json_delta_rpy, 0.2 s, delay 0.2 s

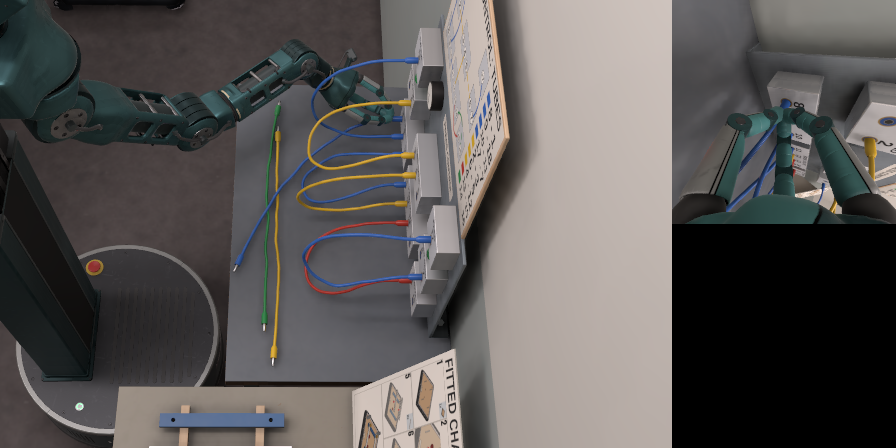R 656 263 907, 88 -31 -37, 14 -57 81, 0, tips 0 -8 153, 3 2 152, -7 4 153. Base. Camera 425 -770 2428, 7 45 -89, 100 -3 6

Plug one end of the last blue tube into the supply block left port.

{"arm": {"position": {"x": -11.0, "y": -0.1, "z": -1.1}, "grip": 0.10, "thumb": {"thumb_x": 0.0, "thumb_y": -3.2, "thumb_z": 2.1}, "index": {"index_x": 4.3, "index_y": 2.2, "index_z": 3.2}, "middle": {"middle_x": -4.1, "middle_y": 2.1, "middle_z": 3.0}}}
